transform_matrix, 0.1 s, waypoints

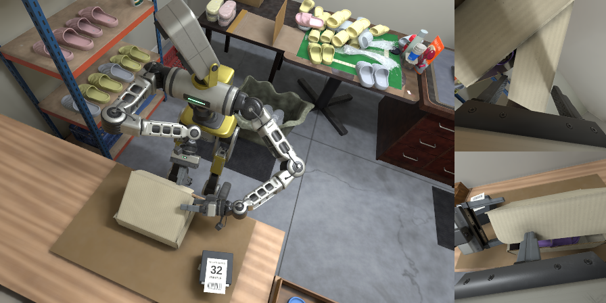R 391 51 966, 76 7 -64, 9 -100 0, 0. L 457 115 945, 21 -97 -14, 62 2 78, 90. Base. Camera 815 298 1912, -56 -10 -82, -34 93 11
right matrix: 0.638 0.087 0.765 0.391 0.054 -0.996 0.069 0.051 0.768 -0.003 -0.641 0.966; gripper: 0.000
left matrix: 0.752 0.624 0.212 0.457 0.255 0.021 -0.967 0.115 -0.607 0.781 -0.144 0.945; gripper: 0.090
base: 0.000 0.000 0.000

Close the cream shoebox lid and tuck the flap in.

right matrix: 0.639 0.086 0.765 0.392 0.054 -0.996 0.068 0.051 0.768 -0.002 -0.641 0.965
left matrix: 0.785 0.608 0.119 0.456 0.255 -0.142 -0.956 0.121 -0.565 0.781 -0.266 0.939
